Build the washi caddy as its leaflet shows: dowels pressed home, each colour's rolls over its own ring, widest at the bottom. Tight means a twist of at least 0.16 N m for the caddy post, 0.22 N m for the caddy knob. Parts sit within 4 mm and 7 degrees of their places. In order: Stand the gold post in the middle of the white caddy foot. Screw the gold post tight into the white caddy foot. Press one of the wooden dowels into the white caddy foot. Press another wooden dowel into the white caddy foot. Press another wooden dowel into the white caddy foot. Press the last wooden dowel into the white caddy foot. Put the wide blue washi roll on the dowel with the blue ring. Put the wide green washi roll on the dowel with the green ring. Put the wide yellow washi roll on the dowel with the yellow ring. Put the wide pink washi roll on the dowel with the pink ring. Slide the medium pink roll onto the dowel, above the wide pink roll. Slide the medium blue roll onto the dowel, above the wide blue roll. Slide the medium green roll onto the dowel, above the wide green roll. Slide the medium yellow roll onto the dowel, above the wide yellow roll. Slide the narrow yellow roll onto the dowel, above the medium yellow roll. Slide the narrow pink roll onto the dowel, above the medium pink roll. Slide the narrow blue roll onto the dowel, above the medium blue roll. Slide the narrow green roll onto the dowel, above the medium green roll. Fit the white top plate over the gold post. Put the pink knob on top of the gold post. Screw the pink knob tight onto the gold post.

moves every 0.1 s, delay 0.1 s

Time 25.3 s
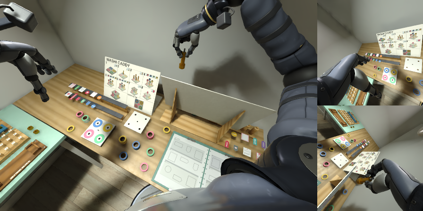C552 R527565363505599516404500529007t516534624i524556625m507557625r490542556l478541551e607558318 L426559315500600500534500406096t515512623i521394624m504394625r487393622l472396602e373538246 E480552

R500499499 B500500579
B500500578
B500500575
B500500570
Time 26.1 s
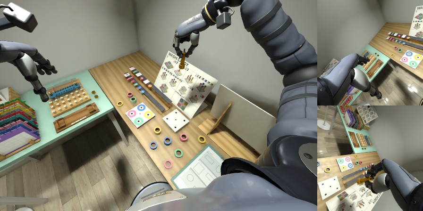C552 R527565363505599516404500529007t516534624i524556625m507557625r490542556l478541551e607558318 L426559315500600500534500406096t515512623i521394624m504394625r487393622l472396602e373538246 E480552

L502499500 B500500534
B500500525
R502500500 B500500516
L501500501
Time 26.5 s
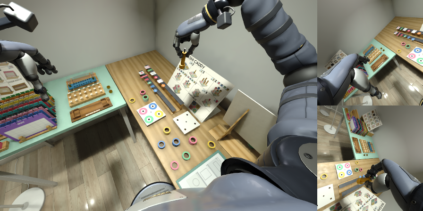C552 R528565363505599516404500529007t516534624i524556625m507557625r490542556l478541551e607558318 L426559315500600500534500406096t515512623i521394624m504394625r487393622l472396602e373538245 E480552

hold
hold
hold
hold
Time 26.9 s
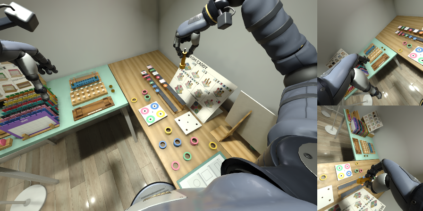C552 R528565363505599516404500529007t516534624i524556625m507557625r490542556l478541551e607558317 L426559315500600500534500406096t515512623i521394624m504394625r487393622l472396602e373538246 E480552

hold
R495501505501499500500
R490503513502499499500
R483506523504498499500
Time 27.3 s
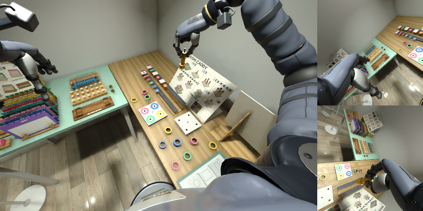C552 R526565365505598517404500528007t516534624i524556625m507557625r490542556l478541551e605559320 L426559315500600500534500406096t515512623i521394624m504394625r487393622l472396602e373538246 E480552

R475510532506497499500
R467516538506498498500
R462521540507499498500
R459526537507499498500
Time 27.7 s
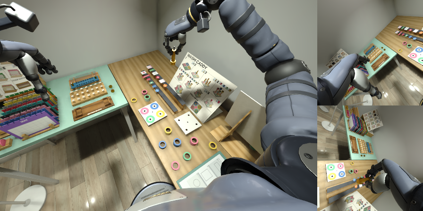C552 R517570377506597523403500526007t516534624i524556625m507557625r490542556l478541551e596561326 L426559315500600500534500406096t515512623i521394624m504394625r487393622l472396602e373538246 E480552

R459531533507501499500
R459536527506503499500
R460542520505505499500t500516495i497491497m499491496r500501499e469513508
R461547512504507499500
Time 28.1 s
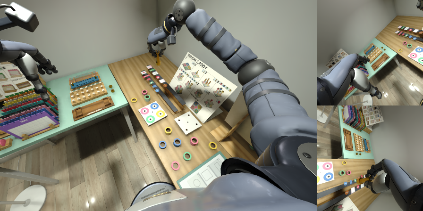C552 R499583392509595531404500527007t516534624i524556625m507557625r490542556l478541551e580566332 L426559315500600500534500406096t515512623i521394624m504394625r487393622l472396602e373538246 E480552

R464550505503509500500
R468553497501512501500
R473554491499515501500
R480555484498519502500
